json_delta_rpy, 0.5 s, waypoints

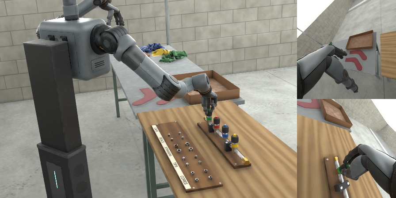R 573 -369 101, -1 0 -100, 100 6 -1, 20, tips 16 29 123, 25 63 124, 6 68 125, -13 40 59. L 560 230 531, 0 0 -100, -100 0 0, 96, tips 17 13 122, 29 -106 123, 6 -107 125, -18 -107 121. Base. Camera -1037 -1278 841, 73 59 -34, 61 -79 -7

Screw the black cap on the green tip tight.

{"right": {"position": {"x": 1.9, "y": -4.5, "z": 1.8}, "rotation": {"roll": -0.6, "pitch": -0.4, "yaw": -55.2}, "grip": 0.05, "thumb": {"thumb_x": 4.1, "thumb_y": 33.7, "thumb_z": -14.6}, "index": {"index_x": -0.9, "index_y": -14.2, "index_z": -5.0}, "middle": {"middle_x": 0.0, "middle_y": -17.8, "middle_z": -7.3}, "ring": {"ring_x": 0.0, "ring_y": 1.4, "ring_z": -2.3}}, "left": {"position": {"x": 0.2, "y": -1.3, "z": -0.8}}, "base": {"forward": 0.1, "left": 0.0, "turn_left": 0.0}}
